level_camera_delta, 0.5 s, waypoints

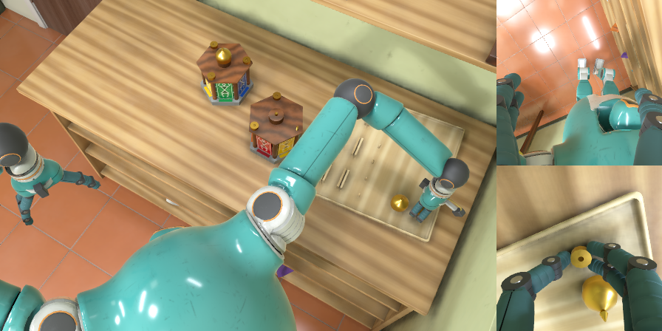R 452 1233 475, 1 100 0, -72 0 -70, 18, tips 0 -18 146, 12 17 147, -12 17 147. L -421 881 371, 0 100 0, 88 0 47, 126, tips 0 75 145, 12 -74 147, -12 -74 147. Base. Camera 1257, -3 89 45, 100 3 0

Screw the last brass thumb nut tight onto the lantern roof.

R500490500500500500483t500512495i500492497m500490496 L500500499500500500500 B500500500
